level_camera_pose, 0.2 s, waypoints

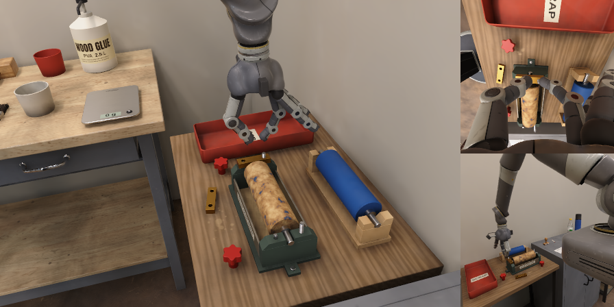R 33 431 672, 2 100 1, 97 -2 23, 12, tips 0 -22 176, 30 123 159, 0 14 178, -30 119 162. Base. Camera 564, -4 58 81, 100 7 0
R508608418502600501597498523012t500500500i500500500m500500500r500500500 B500500500

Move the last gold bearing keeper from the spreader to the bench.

R508608418502600501597498523004t500504500i500502499m500495500r500506494
